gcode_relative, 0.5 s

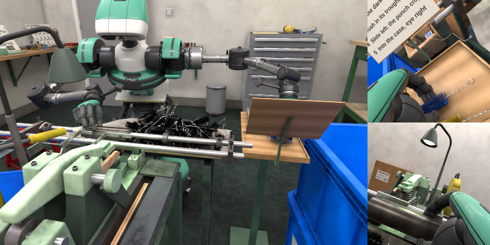R 638 14 765, 60 37 -71, 78 -8 63, 42, tips 16 20 124, 24 74 125, 7 80 125, -10 41 61, -21 40 55. L 544 632 718, -1 0 -100, -100 9 1, 19, tips 15 -29 124, 24 -63 125, 7 -64 126, -10 -40 63, -21 -40 57. Base. Camera 1318 376 1092, -92 -10 -39, -10 99 -1

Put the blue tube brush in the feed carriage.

T1 G91 G1 X0.0 Y0.0 Z0.0 A0.0 B0.0 C0.0 S26.7
T2 G91 G1 X3.1 Y-16.5 Z55.4 A0.0 B0.0 C0.0 S4.2
T2 M100 (index) -0.3 1.1 -0.2
T2 M100 (middle) 0.2 1.0 0.0
T2 M100 (ring) 0.1 0.0 -3.7
T2 M100 (little) 0.2 -0.4 -2.8
